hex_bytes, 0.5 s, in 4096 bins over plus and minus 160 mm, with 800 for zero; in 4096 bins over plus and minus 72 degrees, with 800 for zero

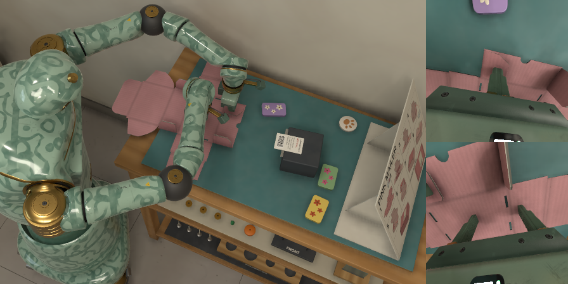R -26 1331 791, 0 100 0, -28 0 -96, 88. L 79 1325 873, 2 100 0, -29 1 -96, 0. Base. Camera 1358, 1 87 49, 100 -1 0

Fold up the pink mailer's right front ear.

80080080080080080032C8FF665504800800800FF5800800800
